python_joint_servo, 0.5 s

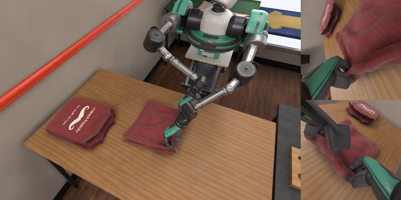R joints 94 12 -117 98 69 -79 171, 435 12 863, 13 35 -93, 29 -91 -30, 3, tips 20 41 124, 23 60 127, 5 58 126, -13 52 121, -27 53 109. L joints 75 5 -86 42 75 -50 -47, 645 8 861, 30 35 -89, -24 93 28, 2, tips 17 -42 122, 24 -60 125, 3 -60 125, -13 -55 123, -27 -56 109. Torso joints 312. Base. Camera 1132 131 1746, -60 -31 -74, -43 90 -3
right.servo_j([1.632, 0.205, -2.039, 1.704, 1.200, -1.384, 2.986])
right.gripper.move(0.003)
right.move_thumb(0.020, 0.041, 0.124)
right.move_index(0.023, 0.060, 0.127)
right.move_middle(0.005, 0.058, 0.126)
right.move_ring(-0.013, 0.052, 0.121)
right.move_little(-0.027, 0.053, 0.109)
left.servo_j([1.311, 0.081, -1.498, 0.734, 1.304, -0.872, -0.823])
left.gripper.move(0.002)
left.move_thumb(0.017, -0.042, 0.122)
left.move_index(0.024, -0.060, 0.125)
left.move_middle(0.003, -0.060, 0.125)
left.move_ring(-0.013, -0.055, 0.123)
left.move_little(-0.027, -0.056, 0.109)
torso.move(0.312)
base.move(0.000, 0.000, 0.000)

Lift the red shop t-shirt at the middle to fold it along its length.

right.servo_j([1.589, 0.194, -2.019, 1.678, 1.167, -1.397, 2.983])
right.gripper.move(0.000)
right.move_thumb(0.020, 0.073, 0.106)
right.move_index(0.019, 0.037, 0.117)
right.move_middle(0.005, 0.048, 0.121)
right.move_ring(-0.013, 0.052, 0.122)
left.servo_j([1.297, 0.089, -1.497, 0.725, 1.307, -0.858, -0.841])
left.gripper.move(0.000)
left.move_thumb(0.020, -0.071, 0.107)
left.move_index(0.020, -0.041, 0.118)
left.move_middle(0.004, -0.049, 0.120)
left.move_ring(-0.013, -0.054, 0.122)
